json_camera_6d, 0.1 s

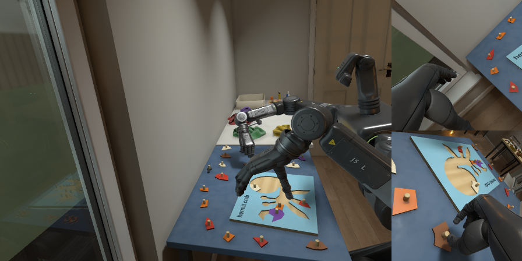R 304 147 1343, 11 95 30, 8 29 -95, 11, tips 15 28 124, 15 66 125, 7 43 74, -10 40 66, -21 39 60. L 179 157 622, 11 95 30, 89 4 -46, 96, tips 15 12 123, 21 -106 124, 4 -106 125, -13 -107 122, -28 -104 102. Base. Camera 639, -11 -95 -30
{"right": {"position": [0.304, 0.147, 1.343], "rotation": [0.990, -0.131, 0.046, 0.083, 0.289, -0.954], "gripper": 0.011, "thumb": [0.015, 0.028, 0.124], "index": [0.015, 0.066, 0.125], "middle": [0.007, 0.043, 0.074], "ring": [-0.010, 0.040, 0.066], "little": [-0.021, 0.039, 0.060]}, "left": {"position": [0.179, 0.157, 0.622], "rotation": [0.450, -0.320, 0.834, 0.886, 0.043, -0.462], "gripper": 0.096, "thumb": [0.015, 0.012, 0.123], "index": [0.021, -0.106, 0.124], "middle": [0.004, -0.106, 0.125], "ring": [-0.013, -0.107, 0.122], "little": [-0.028, -0.104, 0.102]}, "base": [0.000, 0.000, 0.000]}

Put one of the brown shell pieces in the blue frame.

{"right": {"position": [0.303, 0.156, 1.349], "rotation": [0.991, -0.130, 0.042, 0.079, 0.295, -0.952], "gripper": 0.011, "thumb": [0.015, 0.028, 0.124], "index": [0.015, 0.066, 0.125], "middle": [0.007, 0.044, 0.074], "ring": [-0.010, 0.040, 0.066], "little": [-0.021, 0.039, 0.060]}, "left": {"position": [0.179, 0.157, 0.621], "rotation": [0.450, -0.320, 0.834, 0.886, 0.043, -0.462], "gripper": 0.096, "thumb": [0.015, 0.012, 0.123], "index": [0.021, -0.106, 0.124], "middle": [0.004, -0.106, 0.125], "ring": [-0.013, -0.107, 0.122], "little": [-0.028, -0.104, 0.102]}, "base": [0.000, 0.000, 0.000]}
